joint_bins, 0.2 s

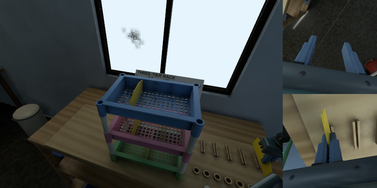R joints 89 105 -130 84 -84 49 -163, 189 -640 86, 1 0 -100, 64 77 1, 2. L joints 126 65 -114 113 -74 92 -65, 401 303 393, 1 0 -100, -94 35 -1, 50. Torso joints 485. Base. Head -22 37. Camera 110 -32 668, 75 -29 -60, -37 -93 0

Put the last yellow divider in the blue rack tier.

123 139 156 145 115 150 139 0 128 128 128 128 128 128 128 116 128 128 128 128 128 128
